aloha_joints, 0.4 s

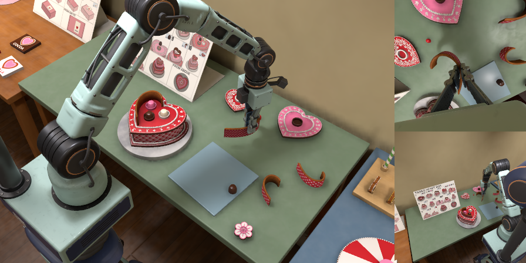R joints 8 40 -13 93 12 48 -2, 541 -163 96, 0 0 -100, -40 -91 0, 6. Torso joints 417. Base. Camera -253 -627 1074, 51 44 -74, 65 -76 -1
[0.142, 0.701, -0.234, 1.627, 0.205, 0.837, -0.044, 0.04, 0.417, 0.000, 0.000, 0.000]

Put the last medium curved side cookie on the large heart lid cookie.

[-0.014, 0.478, -0.253, 1.890, 0.164, 0.798, 0.092, 0.05, 0.417, 0.000, 0.000, 0.000]
